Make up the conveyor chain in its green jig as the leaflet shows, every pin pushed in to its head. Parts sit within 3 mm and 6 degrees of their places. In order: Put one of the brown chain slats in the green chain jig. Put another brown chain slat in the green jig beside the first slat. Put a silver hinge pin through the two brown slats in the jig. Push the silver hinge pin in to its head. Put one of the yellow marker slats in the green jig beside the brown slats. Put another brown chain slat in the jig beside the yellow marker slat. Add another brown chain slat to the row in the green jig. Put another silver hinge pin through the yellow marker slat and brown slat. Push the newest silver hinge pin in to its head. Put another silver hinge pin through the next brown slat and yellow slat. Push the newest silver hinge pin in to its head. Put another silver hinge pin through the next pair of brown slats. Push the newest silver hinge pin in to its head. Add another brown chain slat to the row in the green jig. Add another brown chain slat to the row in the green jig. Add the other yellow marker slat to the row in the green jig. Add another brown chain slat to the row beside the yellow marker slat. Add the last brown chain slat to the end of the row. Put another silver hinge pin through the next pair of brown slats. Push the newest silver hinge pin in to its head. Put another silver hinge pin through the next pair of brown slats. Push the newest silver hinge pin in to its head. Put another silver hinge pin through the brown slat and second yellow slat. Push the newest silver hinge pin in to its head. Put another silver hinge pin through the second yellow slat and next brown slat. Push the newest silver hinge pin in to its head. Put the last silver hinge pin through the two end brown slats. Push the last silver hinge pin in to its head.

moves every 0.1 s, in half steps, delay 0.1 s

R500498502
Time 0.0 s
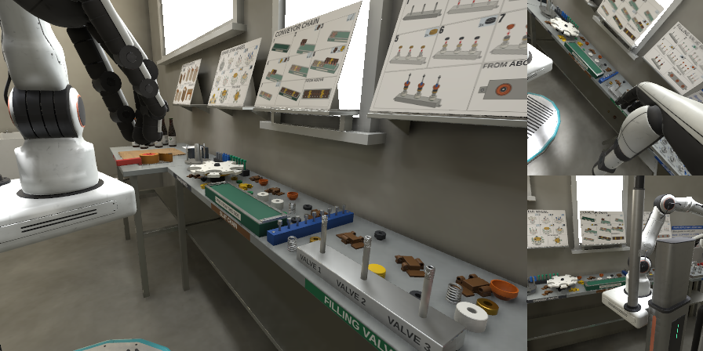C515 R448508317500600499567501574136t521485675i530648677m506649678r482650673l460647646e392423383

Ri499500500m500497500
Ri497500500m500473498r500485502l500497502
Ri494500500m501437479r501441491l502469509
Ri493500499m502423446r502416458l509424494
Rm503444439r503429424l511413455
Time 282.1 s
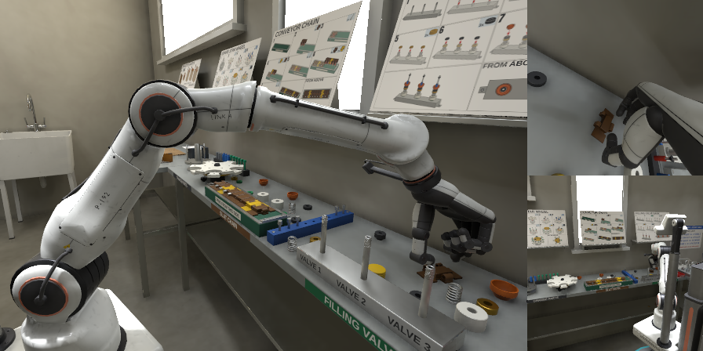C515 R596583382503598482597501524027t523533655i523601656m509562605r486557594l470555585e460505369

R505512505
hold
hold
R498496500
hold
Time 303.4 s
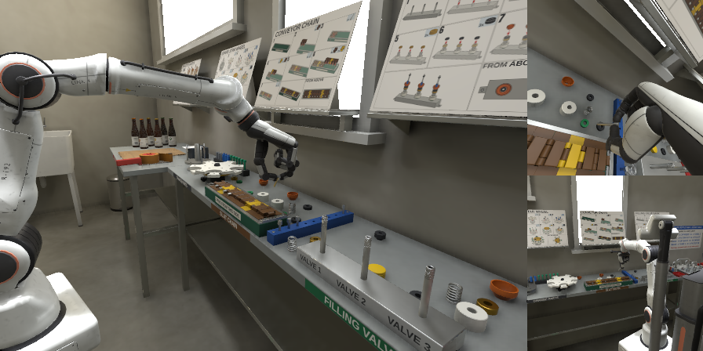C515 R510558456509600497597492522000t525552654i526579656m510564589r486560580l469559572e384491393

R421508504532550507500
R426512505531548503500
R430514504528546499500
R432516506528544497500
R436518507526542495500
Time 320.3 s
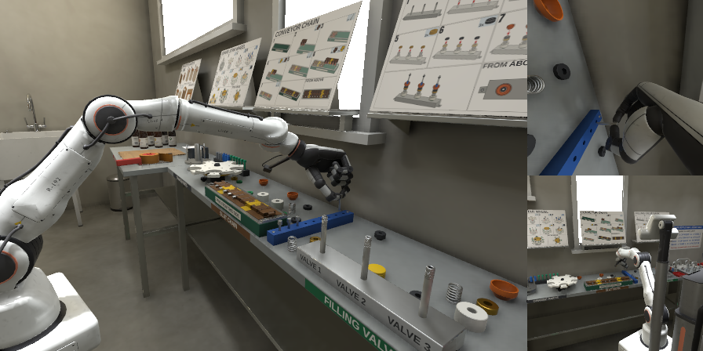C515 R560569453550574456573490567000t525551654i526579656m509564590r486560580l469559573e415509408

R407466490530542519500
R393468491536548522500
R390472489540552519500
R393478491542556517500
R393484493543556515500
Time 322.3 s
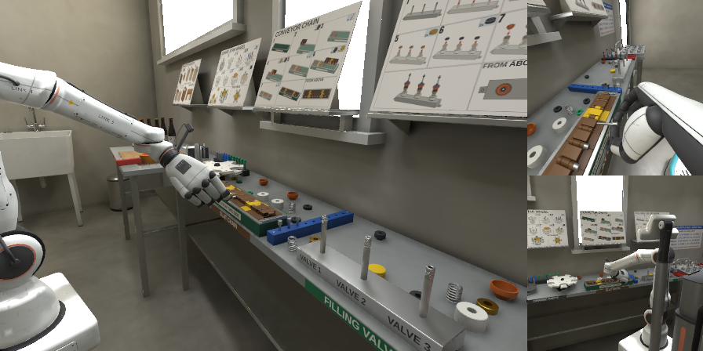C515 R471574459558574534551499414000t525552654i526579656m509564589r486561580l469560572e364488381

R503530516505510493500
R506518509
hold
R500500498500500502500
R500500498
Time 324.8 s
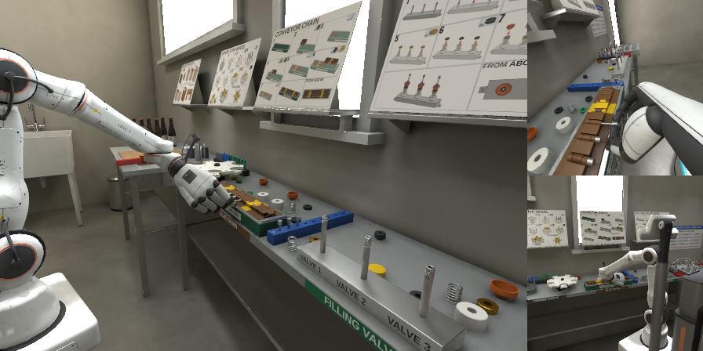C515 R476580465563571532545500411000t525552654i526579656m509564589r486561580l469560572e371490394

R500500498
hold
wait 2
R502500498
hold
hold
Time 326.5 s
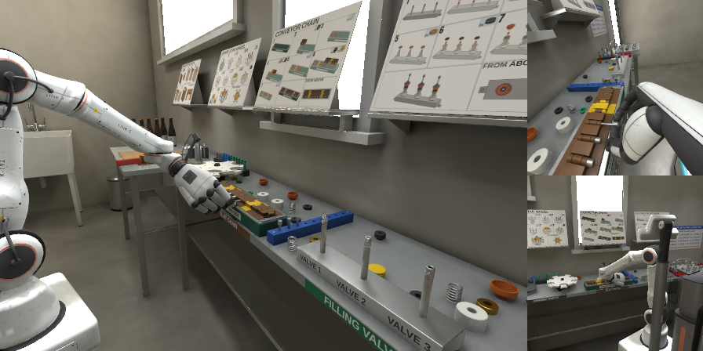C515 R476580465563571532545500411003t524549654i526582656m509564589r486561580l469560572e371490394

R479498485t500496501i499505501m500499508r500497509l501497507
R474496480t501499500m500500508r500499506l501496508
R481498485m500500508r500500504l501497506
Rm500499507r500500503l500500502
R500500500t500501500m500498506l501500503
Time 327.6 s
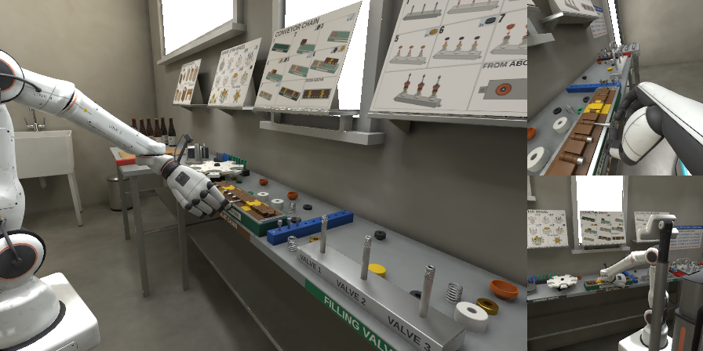C515 R473580463564569535547500412008t525545654i525589657m509562605r486557593l470556584e368489389

R514502508
R513500506
R509500503
R502500500
hold
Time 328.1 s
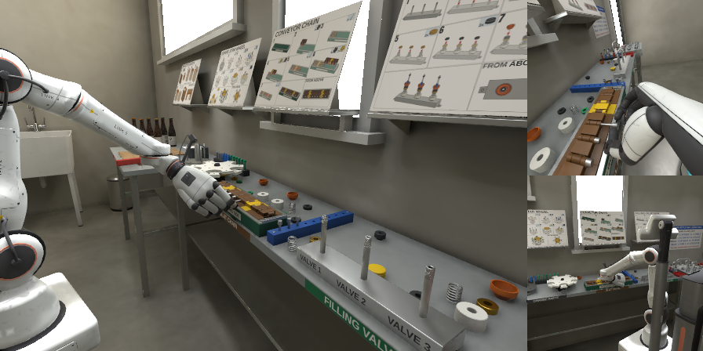C515 R476580465564568535548500412008t525545654i525589657m509562605r486557593l470556585e370489392

hold
Rt500504501i501495500
hold
Rt500504500i501494499
Rt500503500i500494500
Ri500495500
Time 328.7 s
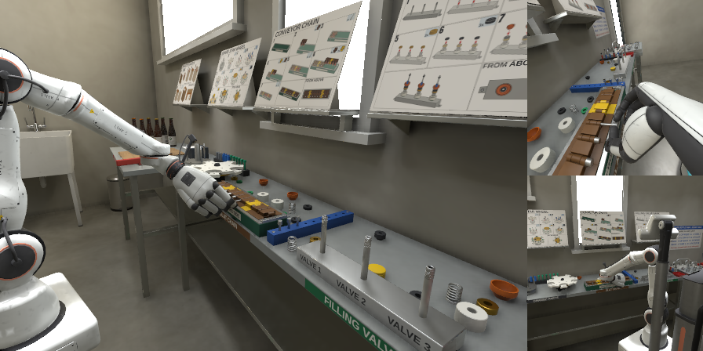C515 R476580465564568535548500412002t525550655i526583657m509562605r486557593l470556585e370489392

Rt500503500i500495500
Rt500499499i500499499
Rt500502498i501496497m500500499r500500499l501500499
Rt500505497i501494496m500500495r500500496l501500496
Rt501507497i501493497
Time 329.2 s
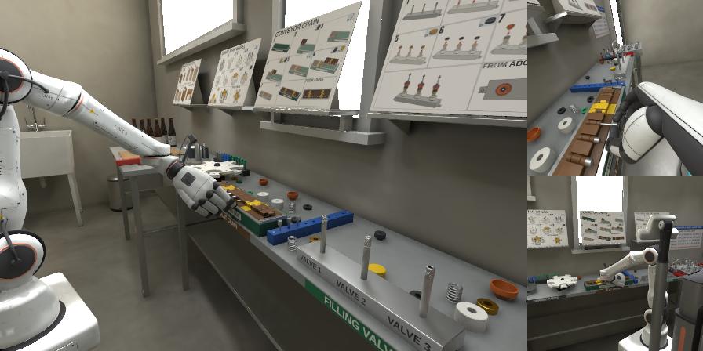C515 R476580465564568535548500412000t525551654i526580656m509562605r486557593l470556584e370489392

Rm500500495r500500496l501501496
Rt501507497i501494497m500500496r500500496l501501496
Rt501508497i501493497m500500496r500500496
Rm500500496r499501496l500501497
Rm500500496r499501496l500501497
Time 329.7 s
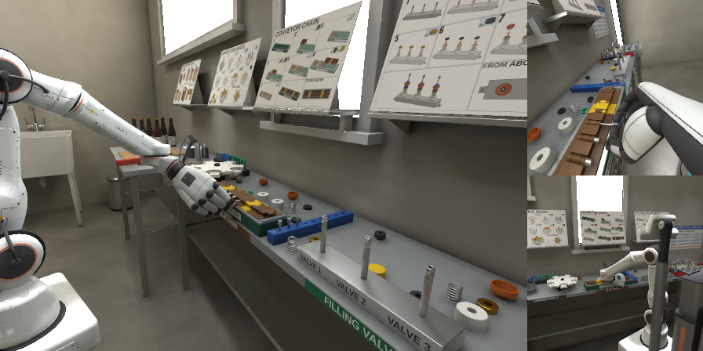C515 R476580465564568535548500412000t525552654i526578656m509562597r486557586l470557578e370489392

R500496500498502502500m500500496r499501496l500501497
R500494500495506509500m500500496r500501496l500501497
R500494502494506511500m500501496l500501497
R505496503
R507498503m500502498r499502499
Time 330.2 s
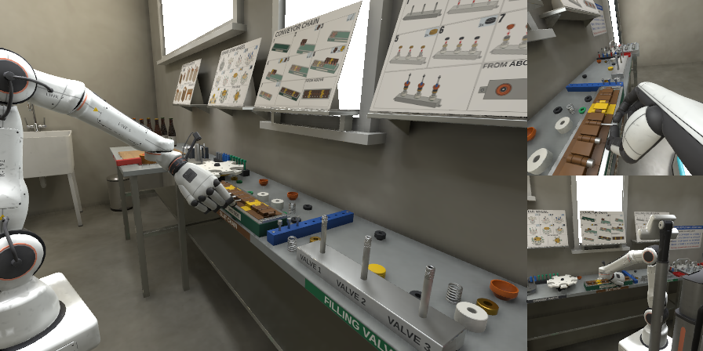C515 R476580465562573531545500411000t525552654i526578656m509563590r486558580l469559573e371489394

R507500503
R507500503
R507500503502500498500
R505498503
hold
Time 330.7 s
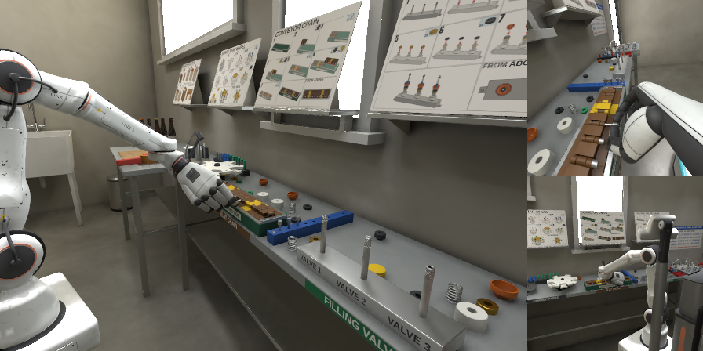C515 R478580466562572531545500411000t525552654i526578656m509564589r485560580l469559573e372490395

hold
R500500498
hold
Rt501504499i501496499
R502498500t499500500i500499500
Rt500499500i500501500
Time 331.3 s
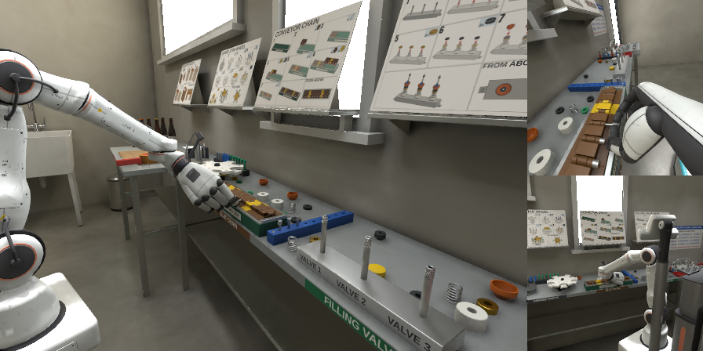C515 R478580466562572531545500411000t525552654i526579656m509564589r485560580l469559573e372490395

Rt500498499i500502499
Rt500498499i500502499
R498498498t500497500i499503500
R495498495t500495500i499507500m500498506r500500504l501498503
R490500492t500497501m500497510r500498505l501496505
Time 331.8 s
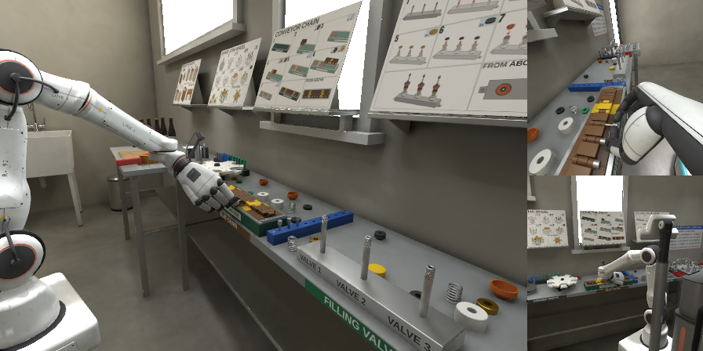C515 R478580466562572531545500411003t524549654i526581656m509564589r485560580l469559573e372490395

R482500489t500498501m500497511r501496507l501497508
R475498484m500500509r500498508l500499505
R477498484m500501506l501500503
R488498490m500500503r500501505l501500502
Rm500500502r500500503l501500502
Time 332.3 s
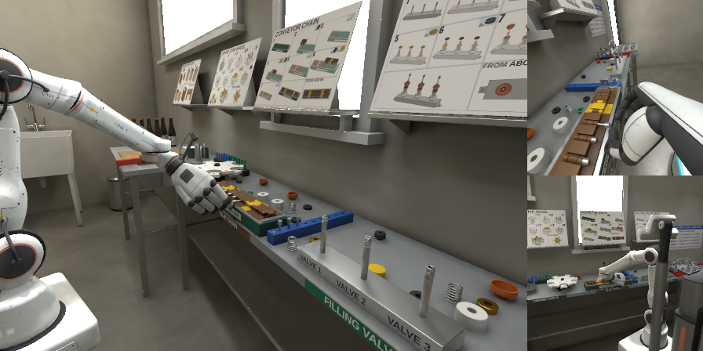C515 R473580463562572531545500411008t524545655i525588656m509562603r486557590l469556581e370489392

Rr500500503l500500503
hold
R503498493497496507500m499501501l500500502
R508498486493492516500l501500501
R515498483490488522500
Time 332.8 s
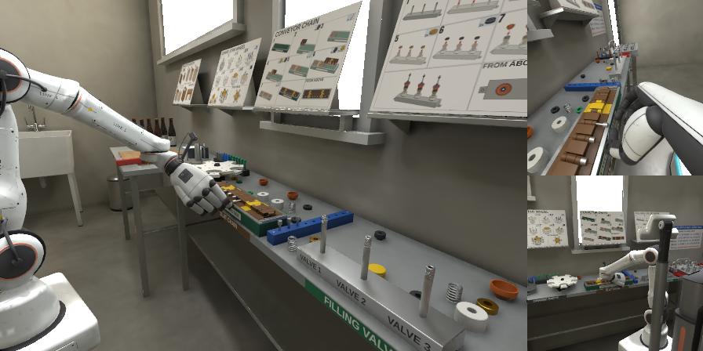C515 R473580463561573531546500411008t524545655i525588656m509561605r486557594l469555584e369489391

R518498485488488523500
R519498491491490516500
R516498501495496509500
R516496507498500502500
R514496510
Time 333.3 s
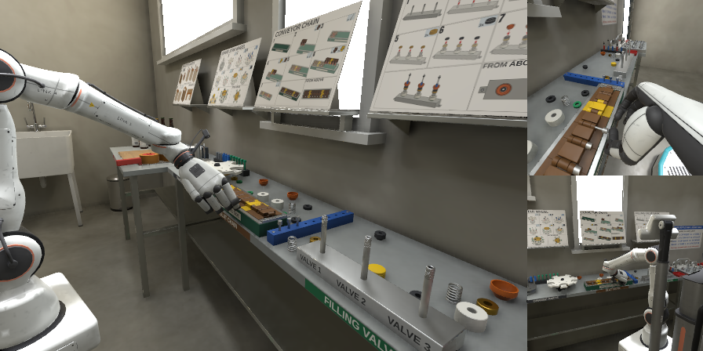C515 R477580460545584529553501415008t524545655i525588656m508562605r486557594l470555584e370489390

R514496508
R514498508
R513498506
R511500504
R507498503
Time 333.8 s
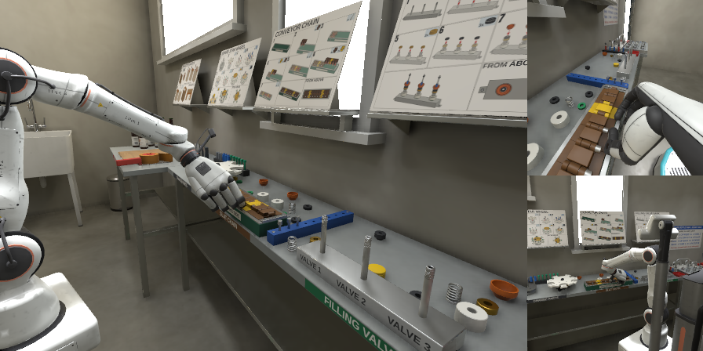C515 R481580462545584528553500415008t524545655i525588656m508562605r486557594l470555584e373490393

hold
hold
Rt503499501
hold
R497496496500498500500
R490490488498496502500t504498501
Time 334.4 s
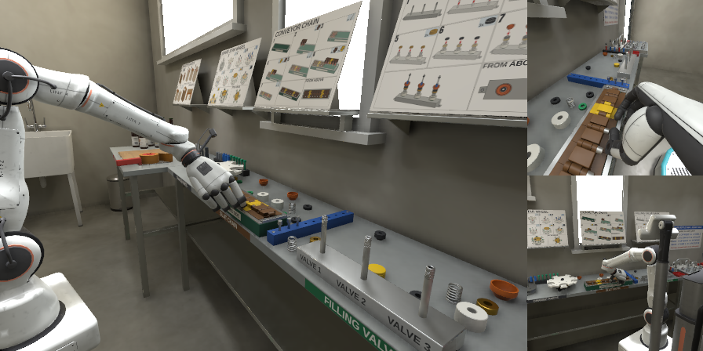C515 R481580463546584529553500415008t523546654i525588656m508562605r486557594l470555584e373490393

R488480476495488505500
R490470465490474512500t500499500
R499464462484462515500t499501500
R509462462481454518500t498501499
R518466466477452516500t499501500
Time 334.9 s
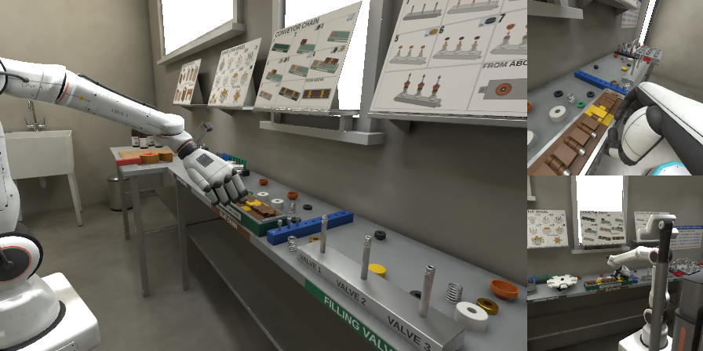C515 R479573455531590529571498430009t525545655i525588656m508562605r486557594l470555584e366489384

R525470471476450514500
R528476477473450511500
R533478478473448509500
R537480479472446505500
R539482481470446503500
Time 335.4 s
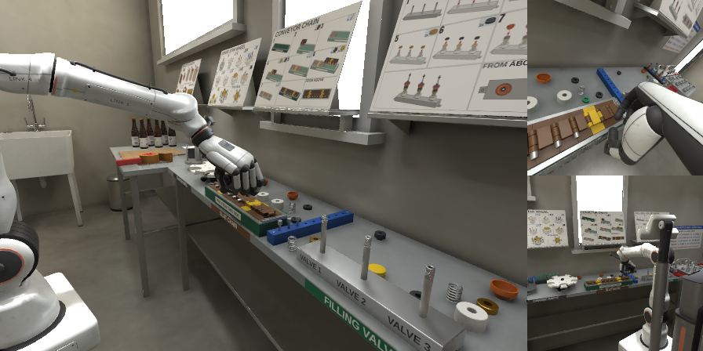C515 R486567448508598515596496471008t525545655i525588656m508562605r486557594l470555584e364488382

R542484484469444499500
R544486486469440495500
R542490484468440491500
R544492484470440489500
R544496486471440485500
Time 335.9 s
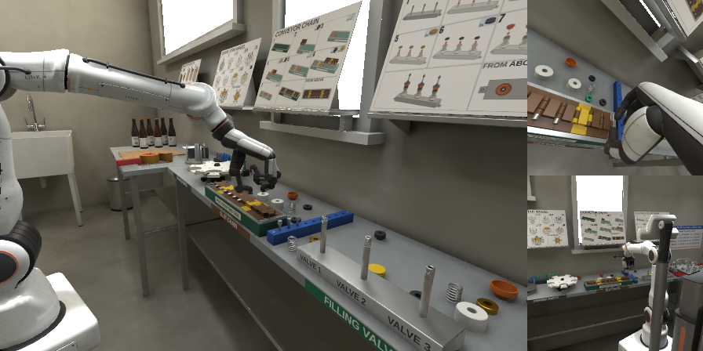C515 R497563442509599489596494527008t525545655i525588656m508562605r486557594l470555584e370489385

R542498486474442482500
R536500485478448482500
R532502486483452483500
R528504489485456482500
R528506489489462482500
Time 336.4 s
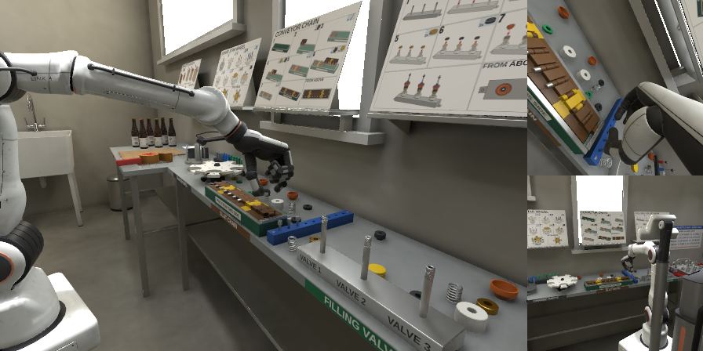C515 R509563438532592478570492571008t525545655i525588656m508562605r486557594l470555584e374489386

R525508490491466485500
R521508490492468487500
R519510491494470487500
R519510491496472487500
R519510491496474487500
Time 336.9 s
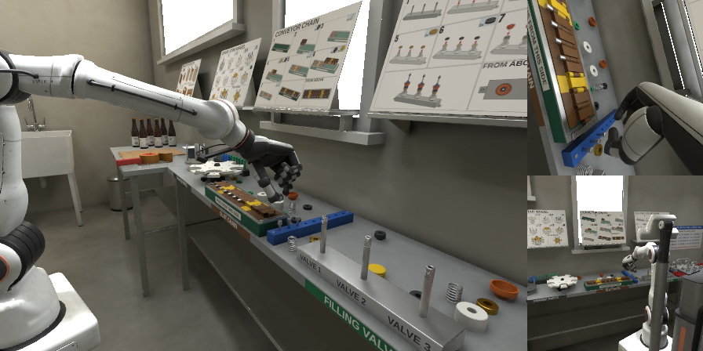C515 R517565436551584483545492589008t525545655i525588656m508562605r486557594l470555584e376489386

R519510491496474487500
R519512493496472487500
R521516490497472484500
R523520490499472484500
R523526490499472484500
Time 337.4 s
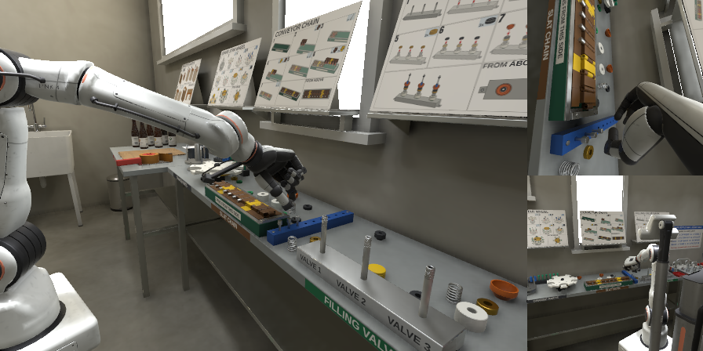C515 R523568434564576494520491598008t525545655i525588656m508562605r486557594l470555584e381490385

R521524490498476486500
R513522492498484490500
R506514497499492494500
R500506498500496498500
R498498500
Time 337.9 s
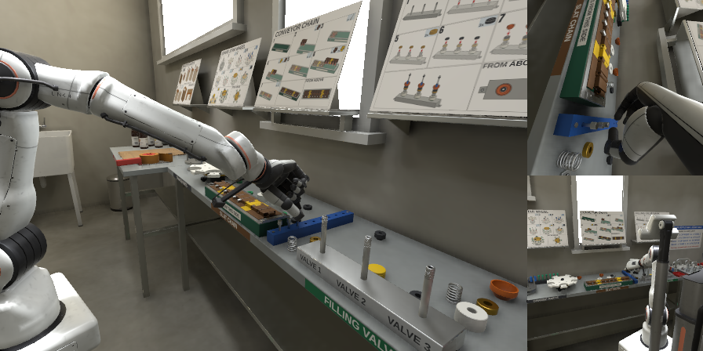C515 R528574433571570504504491600008t525545655i525588656m508562605r486557594l470555584e388492385

hold
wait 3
R496500501
hold
hold
hold
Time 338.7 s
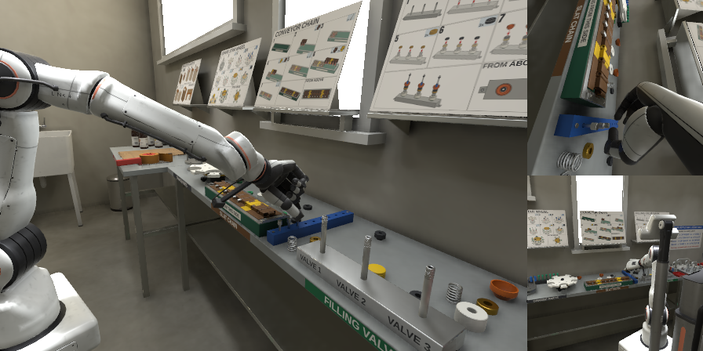C515 R527574433571570504503491600008t525545655i525588656m508562605r486557594l470555584e388492385

R497504494
R496510491
R497522492
R498528498
R500520500
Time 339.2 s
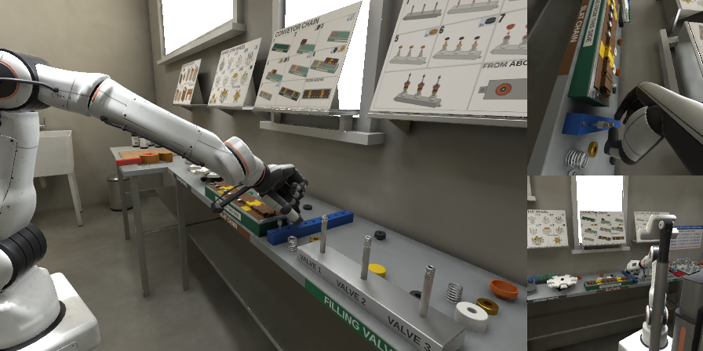C515 R527577432571570504503491600008t525545655i525588656m508562605r486557594l470555584e388492385

R498506500
hold
R498498498
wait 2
Rt499505500i500495500
hold
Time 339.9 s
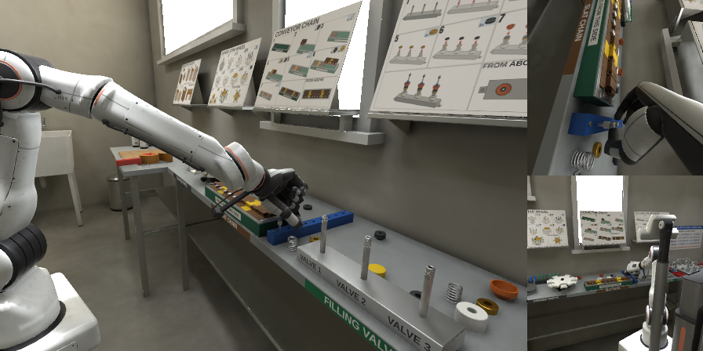C515 R527579431571570504503491600008t525545655i525588656m508562605r486557594l470555584e389492385

Rt500504500
Rt500503500i500495500
Ri500495500
Rt500503500i501495500
Rt500499499i500499499
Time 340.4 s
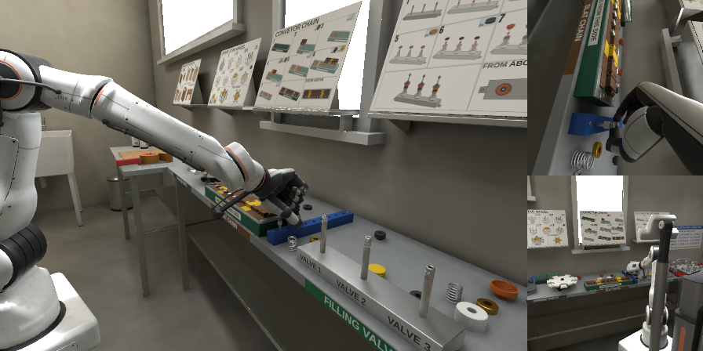C515 R527579431571570504503491600000t524551655i525582657m508562605r486557594l470555584e390492385

Rt501502498i501497498m500500499r500500499l500500499
Rt501505497i501494497m500500496r500500496l500500496
Rt501508496i501492496m500500495l501501496
Rt501507497m500500495r500500496l501501496
Rt501508497i501493497m500500496r500500496l501501496
